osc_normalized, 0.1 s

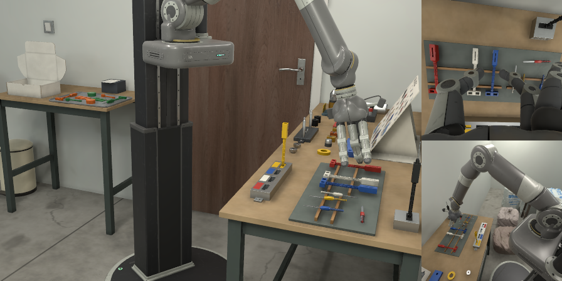R 689 232 119, 27 14 -95, 57 -82 4, 32, tips 0 -28 176, 30 122 159, 0 26 178, -30 125 157. Base. Camera 1550 -913 556, -79 55 -28, 57 82 2

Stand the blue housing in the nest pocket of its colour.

[0.038, 0.004, -0.064, -0.059, 0.073, -0.018, 0.58, 0.000, 0.000, 0.000, 0.000, 0.000, 0.000, 0.000, 0.000, 0.000, 0.000, 0.000, 0.000, 0.000, 0.000, 0.000]
